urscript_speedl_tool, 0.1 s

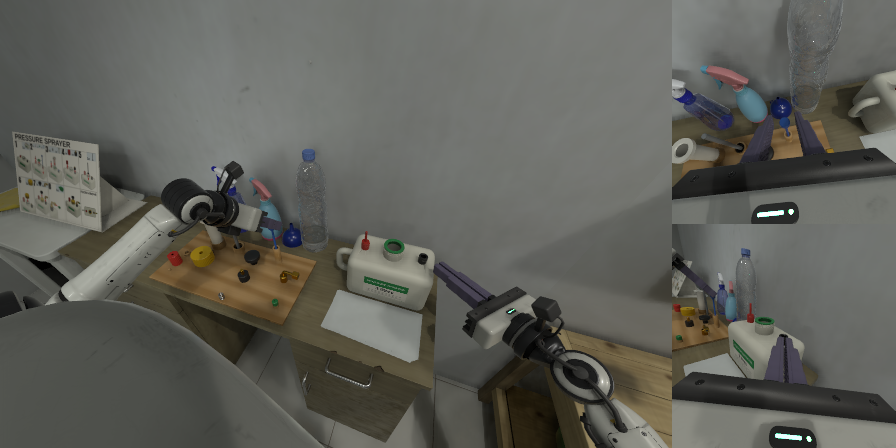R 236 435 358, -42 17 89, 91 0 43, 3. L -179 427 511, 28 72 64, 92 0 -40, 40. Base. Head 36 40. Camera 594, 0 64 77, 100 0 0

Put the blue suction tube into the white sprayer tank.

speedl(in_tool([0.000, 0.000, 0.000, 0.00, 0.00, 0.00]), a=5) # right
rq_move(242) # right
speedl(in_tool([0.003, 0.004, 0.013, 0.00, 0.00, 0.00]), a=5) # left
rq_move(176) # left
set_base([0.000, 0.000, 0.00])
set_head([0.00, 0.00])
